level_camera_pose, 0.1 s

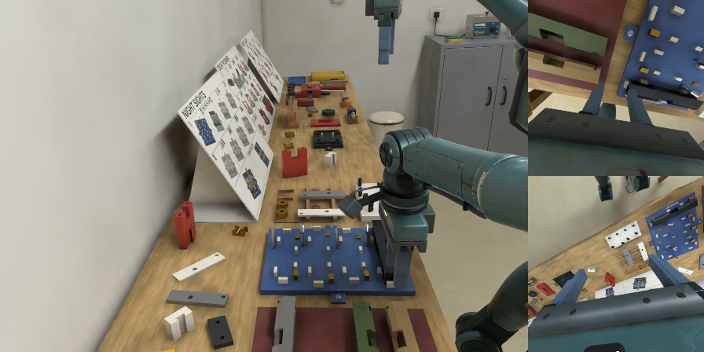R 250 169 985, 0 100 0, -32 0 -95, 110. L 188 446 607, 0 100 6, 3 -6 100, 41. Base. Camera 510, -2 41 91, 100 6 0
R562542496500600500468500405110 L547611402500600506503494600041 B500500500

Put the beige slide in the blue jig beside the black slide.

L546612394500600504458496591041
